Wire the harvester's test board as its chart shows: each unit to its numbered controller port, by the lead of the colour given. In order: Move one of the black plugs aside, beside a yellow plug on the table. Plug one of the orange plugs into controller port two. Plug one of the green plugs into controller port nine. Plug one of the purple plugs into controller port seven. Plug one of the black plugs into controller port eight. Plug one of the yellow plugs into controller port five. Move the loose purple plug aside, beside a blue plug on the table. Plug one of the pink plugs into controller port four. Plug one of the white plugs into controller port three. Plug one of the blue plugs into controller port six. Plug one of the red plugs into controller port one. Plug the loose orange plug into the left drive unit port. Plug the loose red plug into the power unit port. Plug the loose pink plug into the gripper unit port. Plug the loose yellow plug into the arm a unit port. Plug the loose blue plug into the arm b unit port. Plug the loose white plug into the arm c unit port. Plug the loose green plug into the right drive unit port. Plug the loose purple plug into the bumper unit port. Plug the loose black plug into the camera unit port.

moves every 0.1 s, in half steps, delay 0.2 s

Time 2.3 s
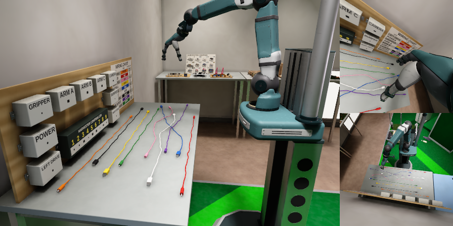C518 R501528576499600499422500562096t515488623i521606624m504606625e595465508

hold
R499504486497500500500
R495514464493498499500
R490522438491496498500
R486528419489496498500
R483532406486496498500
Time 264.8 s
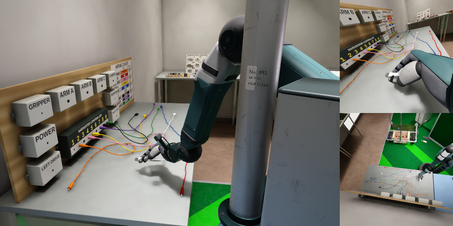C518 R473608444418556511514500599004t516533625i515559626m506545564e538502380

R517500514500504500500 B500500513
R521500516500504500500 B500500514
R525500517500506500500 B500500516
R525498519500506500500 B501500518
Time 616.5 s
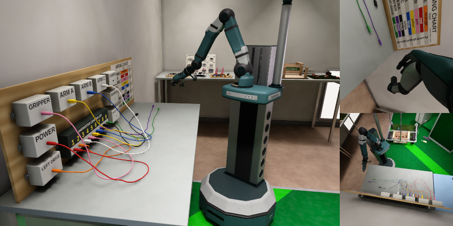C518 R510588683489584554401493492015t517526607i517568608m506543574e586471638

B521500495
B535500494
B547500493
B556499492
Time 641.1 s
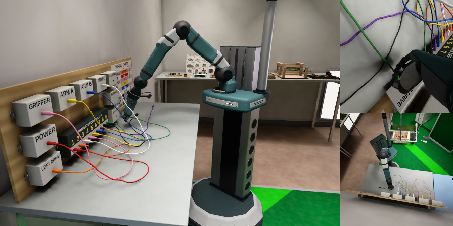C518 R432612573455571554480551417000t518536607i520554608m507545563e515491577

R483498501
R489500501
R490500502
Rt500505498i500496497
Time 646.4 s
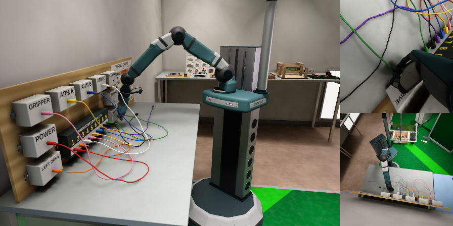C518 R426611574476578557486555418000t518538606i519553609m507545563e509499576

R486494501
R486494504
R483494504
R482496503
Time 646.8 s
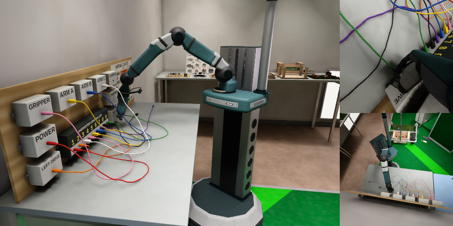C518 R426611574476578557486556418000t519538606i519553608m507545563e508499577

R480498499
R479498500
R479496503
hold
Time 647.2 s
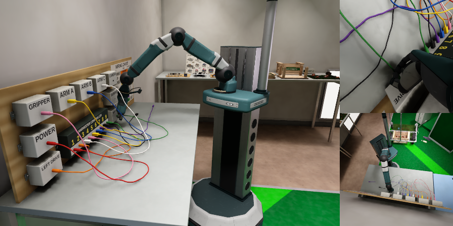C518 R426611574476578557486556418000t519538606i519553608m507545563e508499576

hold
R496498502
R503502503500500500500
R506502502
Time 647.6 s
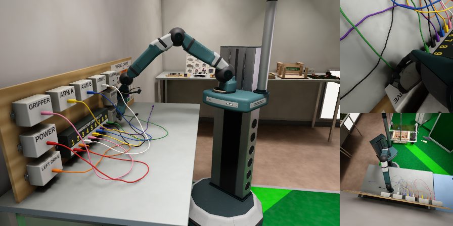C518 R425611574476578557486556418000t519538606i519553608m507545563e508500577

R506500500
Rt501509495i502490493
R504500498t501510495i502489493
Rt502512494i503488492
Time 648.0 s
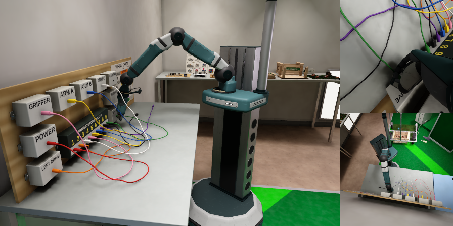C518 R425611575476578557486556418000t517538606i519553609m507545563e508499577

Rt502513492i502487491
hold
R500498500t502508495i502493494m500500502
Rt501499499i500503498m500500504
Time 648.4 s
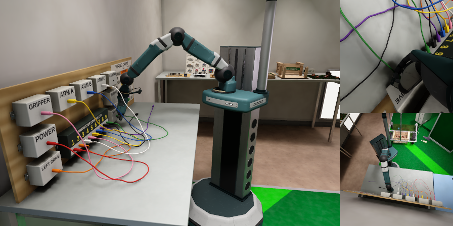C518 R426611574476578557486556418000t517538606i519553609m507545563e508499577

R500498500t500492501i498511499m500500508
Rt500491501i497512500
R504494495t500491501m500500506
R508486491500498500500t500497500m500499504
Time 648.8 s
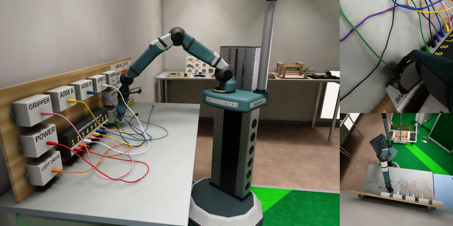C518 R426611574476578557486556418002t517534606i519559607m507545568e508499577

R516472485i500501500
R526460485499500502500t500497500i500503500
R547456507496508507500
R566456531494520513500
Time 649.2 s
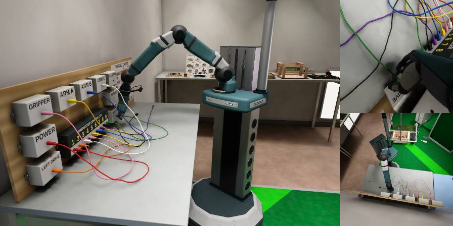C518 R429606572475578557486555418011t517529607i517566608m507544574e512494576

R573464550491528516500
R570474560491530516500
R557484568493532515500
R549490572491532513500
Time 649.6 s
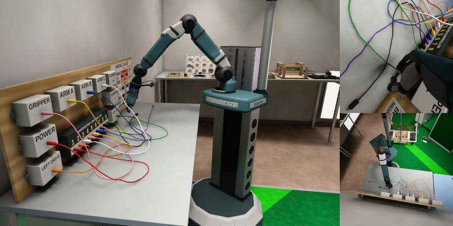C518 R444598581476579557465548419015t517526607i517568608m507544574e526481581

R538500578491534513500
R527508585493534515500
R521512589494534513500
R518514589494534513500
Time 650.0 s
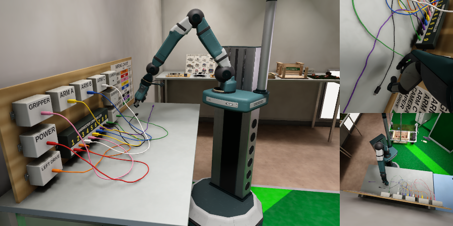C518 R452597594481580557444539427015t517526607i517568608m507544574e533476585

R519514591494534513500
R519516591494532513500
R518516592495532515500
R518516592495532515500
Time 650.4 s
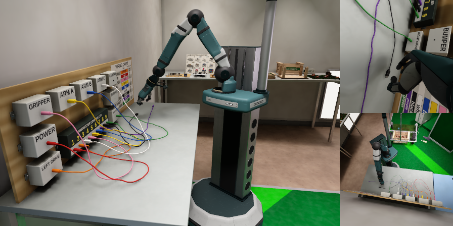C518 R456600613487581557424529442015t517526607i517568608m507544574e534476592

R518514592495534515500
R518514592497534516500
R519516594497532516500
R521516595497532516500
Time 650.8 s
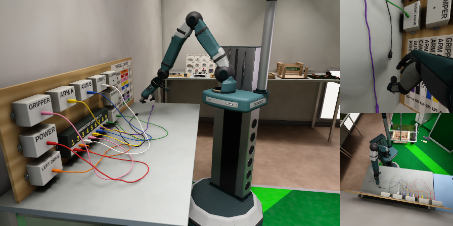C518 R460604631492583556409517462015t517526607i517568608m507544574e532478600

R520516596497534519500
R520518596497532519500
R520522596498530517500
R519528591498528517500
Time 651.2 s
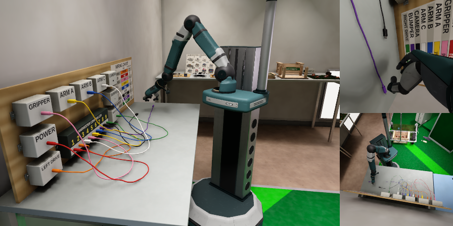C518 R464607651495584555401504485015t517526607i517568608m507544574e531482609

R510540567499520513500
R504546541500510506500
R501532520500504503500
hold
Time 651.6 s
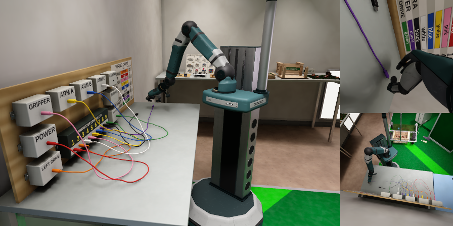C518 R467615667496584554400494503015t517526607i517568608m507544574e528489619

R500500500502500501500
hold
hold
R493518505
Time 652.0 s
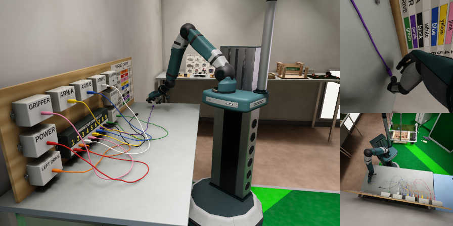C518 R467617669496584555400493504015t517526607i517568608m507544574e526492622

R488534508
R489536506
R496524502
R501512498
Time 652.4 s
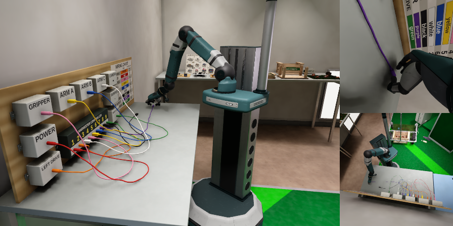C518 R465622670496584555400493504015t517526607i517568608m507544574e523495624

hold
hold
Rt501504501i500495500
hold
Ri500495500
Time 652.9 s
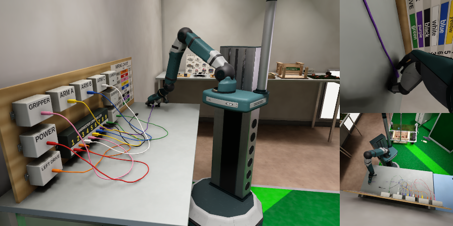C518 R465624670496584555400493504014t516526606i517568608m507544574e522498625

Rt502503500i501494499
Ri501495500
Rt502502500i501495500
Rt502503500i501495500
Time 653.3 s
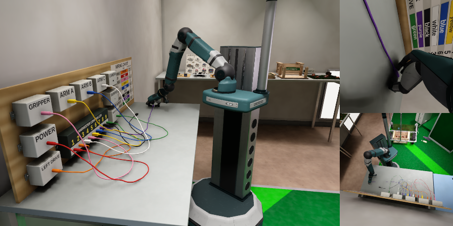C518 R465624670496584555400493504008t516530606i518562608m507544574e522498625

Rt501503500i500495500
Rt501504500i500495500
Rt501499500i500499500
Rt501501499i501498498
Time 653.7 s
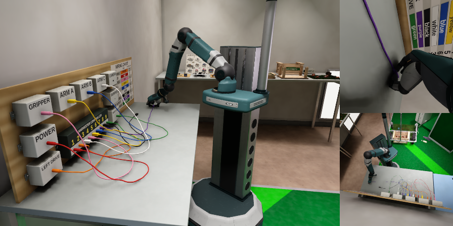C518 R465624670496584555400493504003t517532606i519557608m507544574e522498625

Rt501504498i501496497m500500497
Rt501505498i501495497
Rm500500497
Rt501504498m500500497
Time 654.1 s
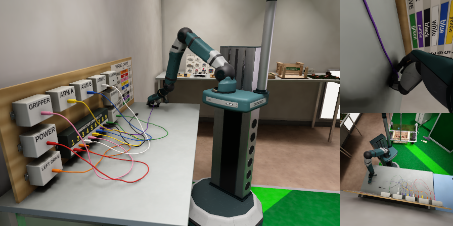C518 R465624670496584555400493504002t517533606i519556607m507544573e522498625

Rm500500497
hold
Ri501494497m500500497
hold
Rm500500497
hold
Rm500500497
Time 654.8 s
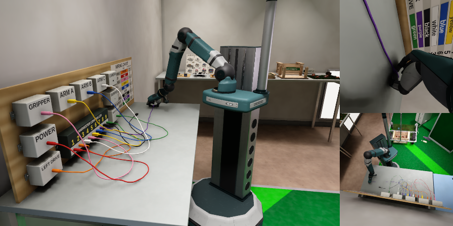C518 R465624670496584555400493504001t517534606i519557608m507544566e522498625

hold
R500502500
R500494500m500501499
R501480498
R501456493501498498500t500503498
R502438483501494496500t500501499i501496499
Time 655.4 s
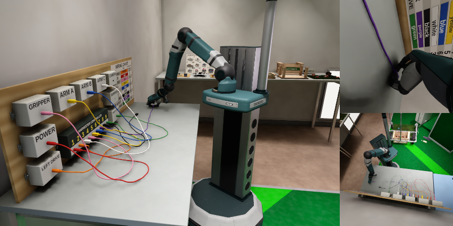C518 R465623670496584555400493504001t518534606i519557608m507544563e522497625

R504440459504484490500i500497499m500500502
R507450434507476482500m500500503
R507460422507470480500
R508468417507470480500t500502499i501496498
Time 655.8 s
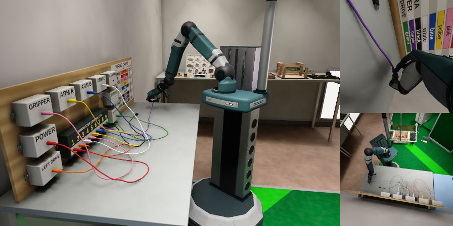C518 R465612665496583556400497498002t518534606i519556608m507545563e528488619

R508472417507468480500
R507474419507468480500t500503498i501495497m500500499
R506474420507468482500t500504498i501494497m500500498
R506476420507466482500t500504497
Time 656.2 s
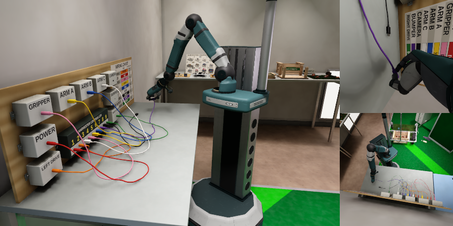C518 R467605649495580560404512476002t518534606i519556608m507545565e534479608

R507476422507466482500
R506476423507466485500
R506476423507466485500
R507476424507466485500
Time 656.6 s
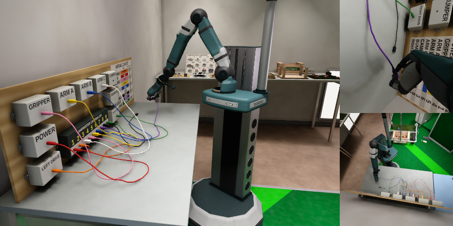C518 R469598630489577563417527452002t518534606i519556608m507545563e541473597

R506476426507466485500
R508476427507466485500
R508476427507466485500
R506478429508464488500
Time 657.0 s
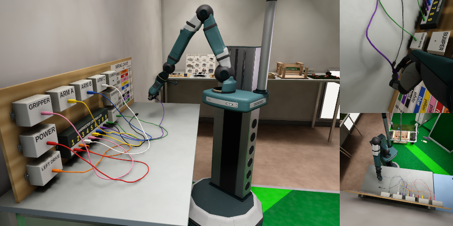C518 R470594617482575564432537437002t518534606i519556608m507545563e547470592

R505478427508464488500
R502478428508466488500
R488478426506466490500
R467482422507466492500
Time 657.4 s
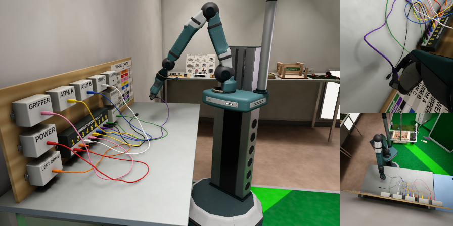C518 R471589602472573562455547424002t518534606i519556608m507545563e553468587

R442488423505470494500
R421494426505474497500
R410496433503480500500
R408498439503482500500
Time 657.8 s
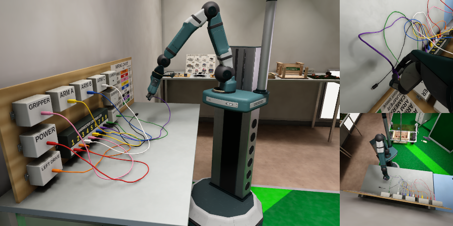C518 R464585587462572558477554419002t518534606i519556608m507545563e551468584

R404500452503486500500
R403504466503490500500
R414506483
R432506496502498501500
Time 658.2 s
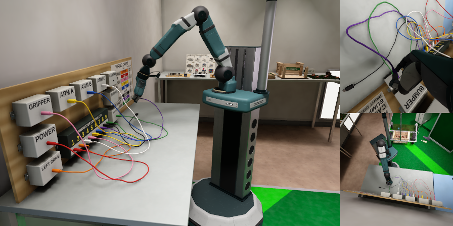C518 R444584575455571554489556418002t518534606i519556608m507545563e536475579

R463502503
R489500501
Rt499503498m500501499
Rt499501499i501496498
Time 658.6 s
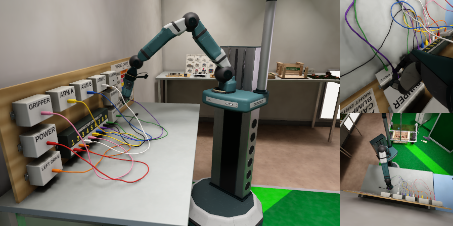C518 R430585573454570554491557418002t518534606i519556608m507545563e526481578

Rm500500501
Rm500499503
R497500500
R483498501498506496500m500499502
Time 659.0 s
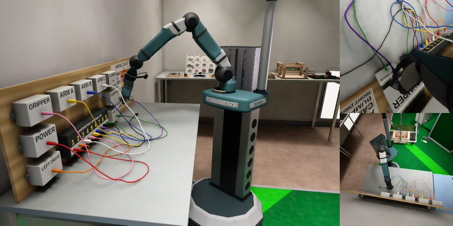C518 R430585573454570554491557418002t517534606i519556608m507545563e526481578

R469496505497510495500
R470498504498508496500
R480498501
R487500502
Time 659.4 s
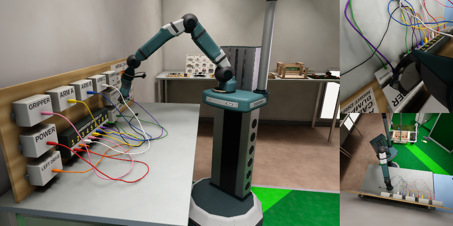C518 R426585573457572555489556418001t517534606i519556608m507544566e523483578

R489500504
R493500502
Rm500500501
hold
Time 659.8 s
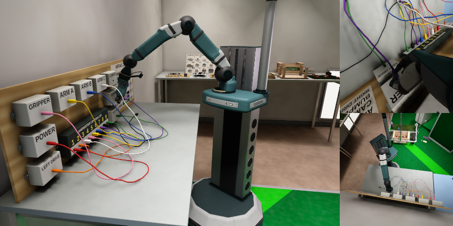C518 R423585574459572555488556418001t517534606i519556608m507544566e521485578

Rt500502498i501495497m500501499
Rt500504498i501494496
R494500500500502497500t500507496i501491494
R492500501t500510495i502489493m500500498
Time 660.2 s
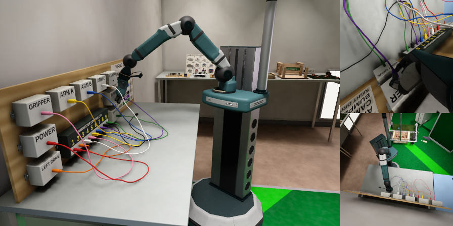C518 R423585574458572555488556418001t517534606i519556608m507544566e521485578

R490498502501502496500
R490498502500502494500
Ri499490494m500500499
hold
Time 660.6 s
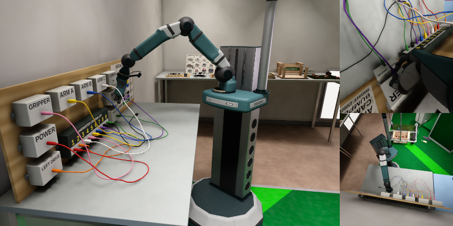C518 R422585574461573556489556418001t518534606i522555608m507545564e519487578

hold
hold
hold
hold
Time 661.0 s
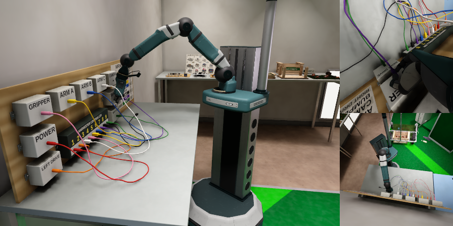C518 R422585574462574556489556418001t517534607i519556608m507545563e519487578

hold
R499498502t502515490i503485490
R502498501t502513493i503487492
Rt501504498i501495498
Rt500499500i500501500
Rt500496500i500503500
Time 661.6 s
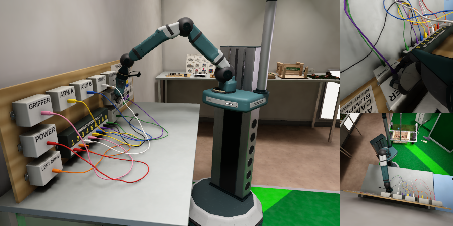C518 R422585574462574556489556418001t516534607i518556608m507545563e519487578

Rt500495500i500505499
hold
Rt500499500i499504500m500500501
Rt500501500m500499505
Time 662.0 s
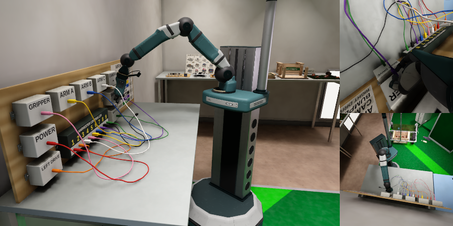C518 R422585574462574556489556418006t517531607i519559608m507545563e519487578

Rt501502500m500500506
R508502499500496506500m500500506
R520502499502494510500m499500506
R525502498501492511500m499499505
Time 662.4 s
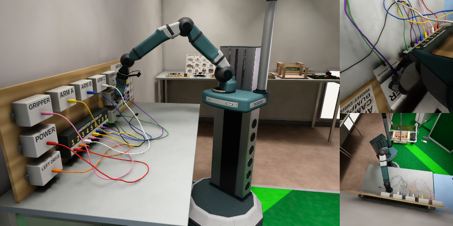C518 R422585574462574556489556418008t517530607i518563608m507544567e519487578

R523502498501494511500
R513502498501496508500m500500502
R504500498500498503500
hold
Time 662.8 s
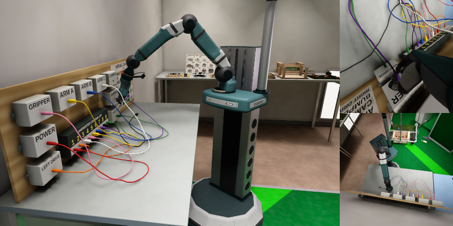C518 R426585574454570555488556418007t517531607i518563608m506543573e524483578

Rt500505500i501495500
hold
Ri501495500
Ri500495500
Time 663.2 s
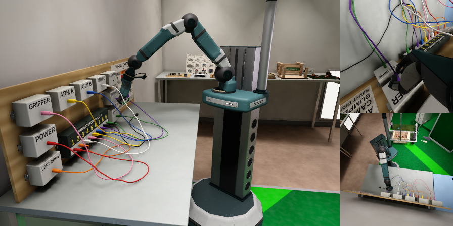C518 R426585574452569554488556418004t518533607i518561608m506543574e524482578

Rt500496500i500495500
Rt500497499i500499499
R500500500t501504497i501495497m500500499
Rt501510495i502491494m500500497
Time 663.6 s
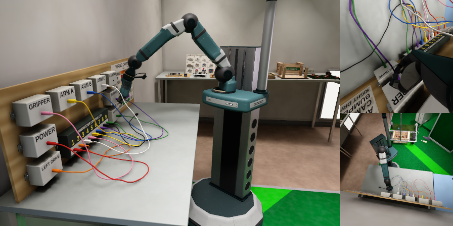C518 R426585574453569554489556418000t517535607i518556608m506544574e524482578

Rt501513493i502488493
Rt501512493m500500497
Rt501513493i502488493m500500497
R496500502t502513493i501488492m500500497
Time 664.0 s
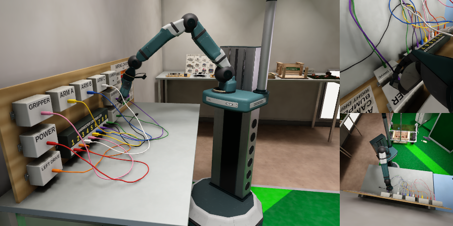C518 R426585574452569554488556418000t518536606i520554607m506544572e524482578

R490500502t502513493i501487492m500500497
R483500504t503515492i503486491m500500497
R483502507500502500500i502489494m500500497
R485496511i502488494m500500497
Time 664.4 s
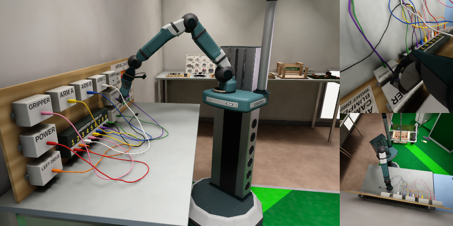C518 R426584574452569554488556418000t518540604i520550605m506544568e524483578

R485494514500502500500t502514493i503488493
R487496515t499502503i499500503m500500509
R488500516500502500500
R493508508t500503502
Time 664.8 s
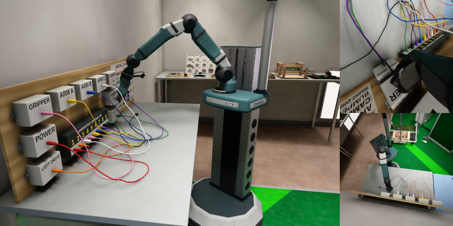C518 R424583574453569555488556418000t518540604i520551605m506544565e523483579

R494514500500498500500t501504498i501496499m500501502
Rt502512492i502490494m500500497
R497514503t503518487i503485490
Rt503518488m500500497
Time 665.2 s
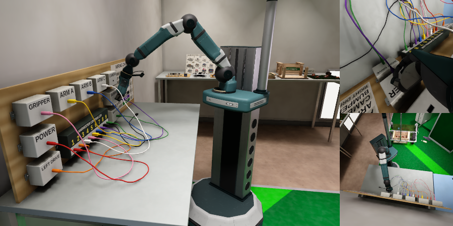C518 R423582575453569555487556418000t517540607i519551607m506543574e523483579

Rt502512493i502490494m500500497
R499502502t501508495i501494496m500500497
Rt500503498i500498499m500500497
Rt500499500i500501501m500500497
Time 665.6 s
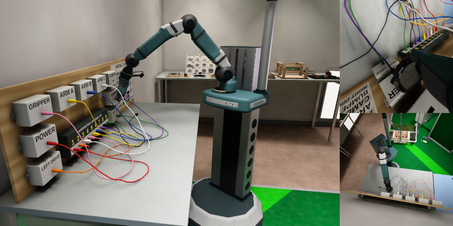C518 R423583574453569555488556418000t518541605i520550606m507544570e523483578

R499502502i500501501m500500497
Ri500501501m500501498
Rm500501500
Rt500499500i500503501m500500502
